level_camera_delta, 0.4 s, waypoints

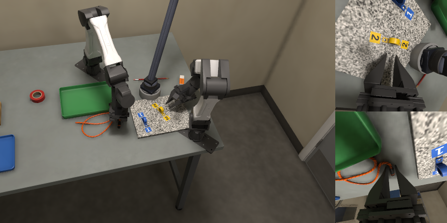R -108 1113 824, 1 94 -33, 100 1 5, 20. L 105 1089 906, -50 86 -6, -59 -29 75, 22. Camera 1976, 7 78 62, 100 -9 0

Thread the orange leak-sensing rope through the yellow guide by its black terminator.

R501500499500500500482 L500500500
